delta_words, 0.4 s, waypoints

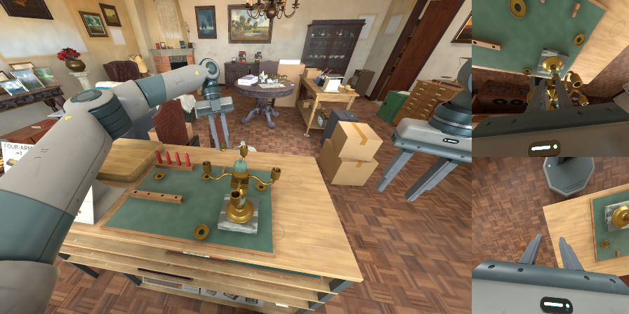R 391 297 258, 0 100 0, -85 0 52, 46. L -50 321 493, 19 87 -45, 95 -5 31, 25. Base. Camera 1444, 0 60 80, 100 0 0

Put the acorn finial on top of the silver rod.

R left 1 L right 39 up 45 near 56 tipnear 22 ccw 14 tipright 10 close 25 B500500500
